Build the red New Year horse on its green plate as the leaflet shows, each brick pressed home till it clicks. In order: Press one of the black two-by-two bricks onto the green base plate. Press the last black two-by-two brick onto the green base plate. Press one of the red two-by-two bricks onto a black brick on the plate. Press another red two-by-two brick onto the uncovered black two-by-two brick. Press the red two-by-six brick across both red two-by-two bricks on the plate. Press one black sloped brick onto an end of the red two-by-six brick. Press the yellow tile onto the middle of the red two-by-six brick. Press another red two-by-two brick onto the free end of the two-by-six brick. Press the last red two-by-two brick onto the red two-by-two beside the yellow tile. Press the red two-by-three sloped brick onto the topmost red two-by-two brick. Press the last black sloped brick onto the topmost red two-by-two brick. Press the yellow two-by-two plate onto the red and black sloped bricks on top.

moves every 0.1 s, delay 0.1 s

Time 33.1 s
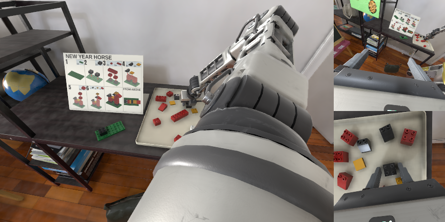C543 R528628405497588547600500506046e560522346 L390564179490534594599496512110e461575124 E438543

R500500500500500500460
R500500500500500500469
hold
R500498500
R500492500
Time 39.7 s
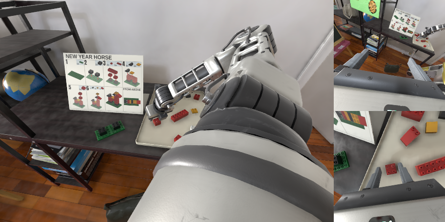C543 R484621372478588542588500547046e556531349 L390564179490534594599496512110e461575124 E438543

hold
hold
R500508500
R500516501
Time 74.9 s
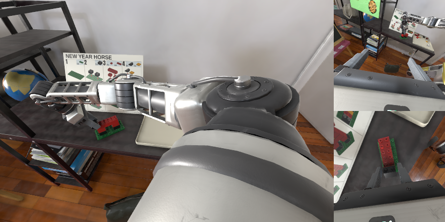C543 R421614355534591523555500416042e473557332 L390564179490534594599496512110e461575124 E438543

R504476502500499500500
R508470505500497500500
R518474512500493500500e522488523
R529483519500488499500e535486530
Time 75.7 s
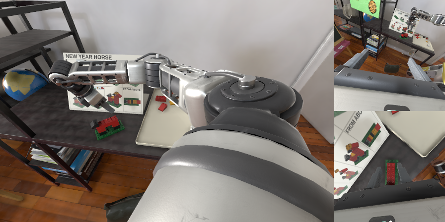C543 R439600366527591531575501433042e496549350 L390564179490534594599496512110e461575124 E438543

R555507535502477499500
R555507535502478499500
R554507536502478498500
R554507536503478498500
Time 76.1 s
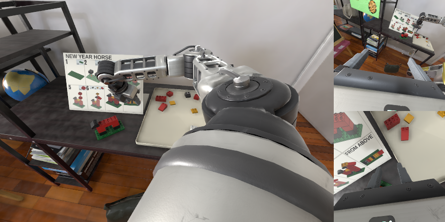C543 R462603381517589542592501462042e525545356 L390564179490534594599496512110e461575124 E438543

R553508537503478499500
R552508538503478500500
R550510539503478500500
R548512537503479500500
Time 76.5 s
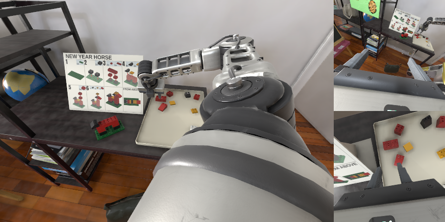C543 R485607397503587549600500494042e549536352 L390564179490534594599496512110e461575124 E438543

R540516532503482501500
R531521525502486501500
R519525516501491500500
R509526508501496500500
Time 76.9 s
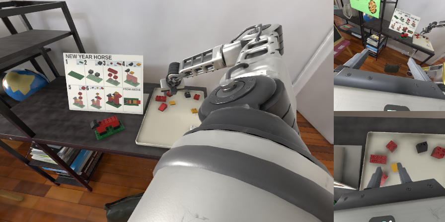C543 R503614411489585551598500521042e559530347 L390564179490534594599496512110e461575124 E438543

R502520502
R500511500
hold
hold
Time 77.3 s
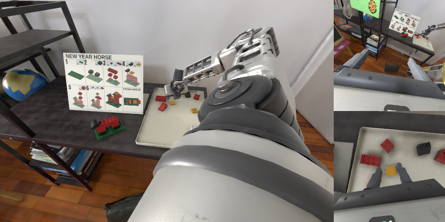C543 R505622413487585552597500524042e557532348 L390564179490534594599496512110e461575124 E438543

hold
R500503499
R500507498
R500512498500501500500
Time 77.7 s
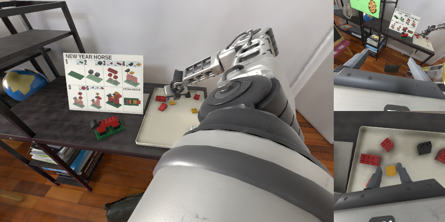C543 R505623413487585552597500524042e557533349 L390564179490534594599496512110e461575124 E438543

R500515500
R500513500
R500509500
hold
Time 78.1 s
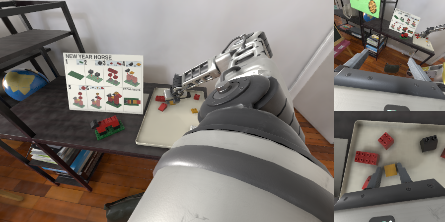C543 R505628413488585552597500523042e555535350 L390564179490534594599496512110e461575124 E438543

hold
R500500500
hold
R500500500500500500460
R500500500500500500460
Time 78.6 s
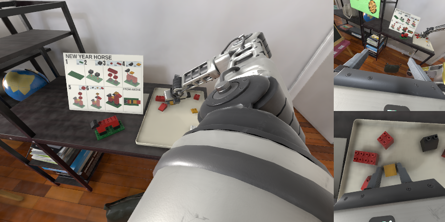C543 R505629413488585552597500523040e554536350 L390564179490534594599496512110e461575124 E438543

R500500500500500500469
hold
R500499500
R500492500
R499483499500499500500
R494475495500495500500
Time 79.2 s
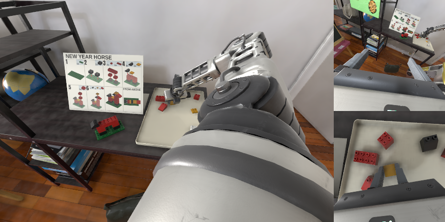C543 R505628413488585552597500523030e555535349 L390564179490534594599496512110e461575124 E438543

R487472490500491500500
R475475482500483500500
R464481473499475500500
R455486467499469500500
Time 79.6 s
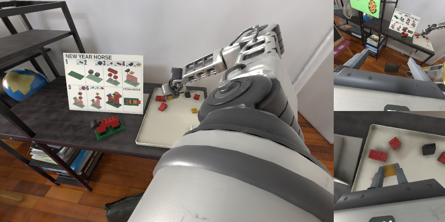C543 R499617408481585550593500537030e559530347 L390564179490534594599496512110e461575124 E438543

R450488464500466500500
R449491462500465500500
R449492463500464501500
R449493465500464501500
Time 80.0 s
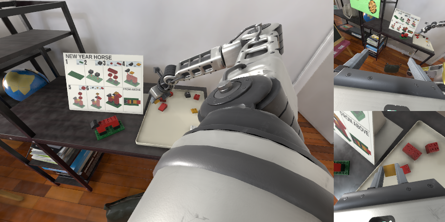C543 R479612393460585535565499576030e559530348 L390564179490534594599496512110e461575124 E438543

R449493466500464500500
R449494466500464500500
R449495467500464500500
R450496468500464500500e461519511
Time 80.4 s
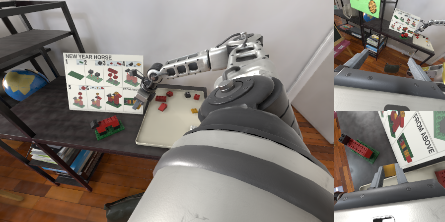C543 R457609378448585509518500598030e550537352 L390564179490534594599496512110e461575124 E438543

R451497469500465500500
R455498473501467501500
R461501476500471500500
R471505482500478500500
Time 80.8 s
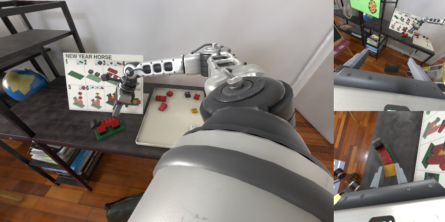C543 R437607365450585482467500594030e532545355 L390564179490534594599496512110e461575124 E438543

R480509488501486500500
R491509495501493501500
R497507499
R500504500
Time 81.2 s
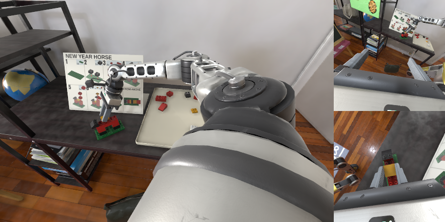C543 R427610359455585471446500584030e520550355 L390564179490534594599496512110e461575124 E438543

hold
hold
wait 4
R500501500
R500503500
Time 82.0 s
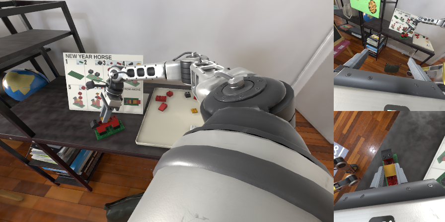C543 R427611359455585471446500584030e520550355 L390564179490534594599496512110e461575124 E438543

R500504500
R500503500
R500503500
R500504500
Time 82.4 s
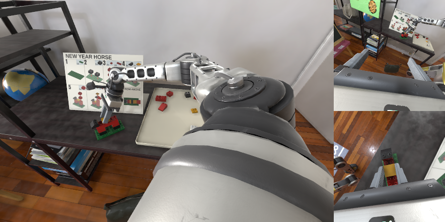C543 R427612359455585471446500584030e520551355 L390564179490534594599496512110e461575124 E438543

R500506500500500499500
R500507500
R500509500
R500511500500500499500
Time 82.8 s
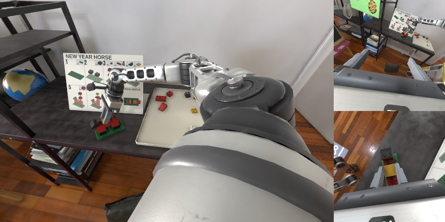C543 R427613359455585471446500584030e519551355 L390564179490534594599496512110e461575124 E438543

R500509500
hold
hold
R500505500500500499510
R500501500500500499511
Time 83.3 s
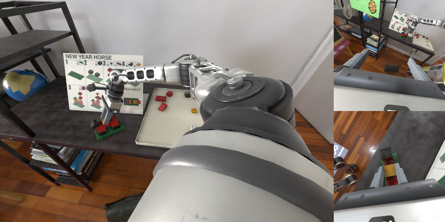C543 R427614360455585471446500584030e518552355 L390564180490533594599496512110e460575124 E438543

R499497500
R500495500
R500491500
R501484501
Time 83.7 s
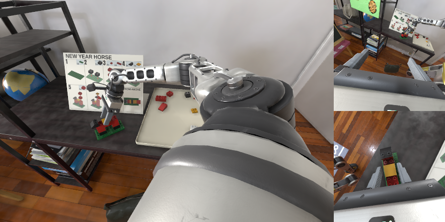C543 R427614359456585471446500584041e519552354 L390563179490534594599496512110e461575124 E438543

R508478505500503501500
R518477510500508500500
R532481518500514500500
R544486526500520500500
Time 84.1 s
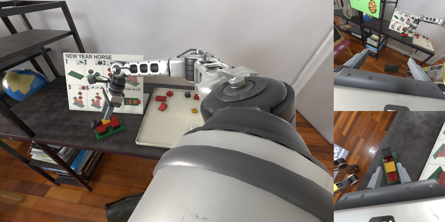C543 R431606361454585474450500587041e524548355 L390564179490534594599496512110e461575124 E438543

R554491533500524500500
R557495537500526500500
R557498542500527500500
R555500545499527500500
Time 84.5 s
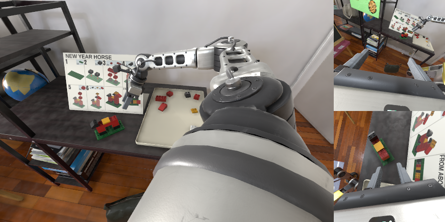C543 R452601375448585491482500598041e546538353 L390564179490534594599496512110e461575124 E438543

R553502549500527500500
R551504552500527500500
R548507554500527500500
R545508557500526500500
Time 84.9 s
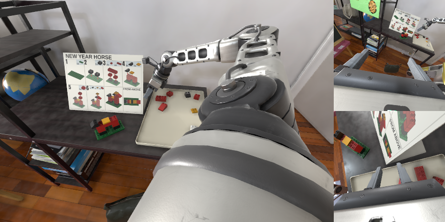C543 R475602396448585512523500597041e558531348 L390564179490534594599496512110e461575124 E438543

R542511558500525499500
R539515557500524499500
R532520550501520500500
R524525539501516500500
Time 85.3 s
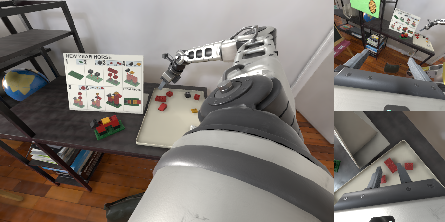C543 R494606420456585530557501582041e556532349 L390564179490534594599496512110e461575124 E438543

R515530524500510499500
R507532512500505499500
R502525504
R499514501
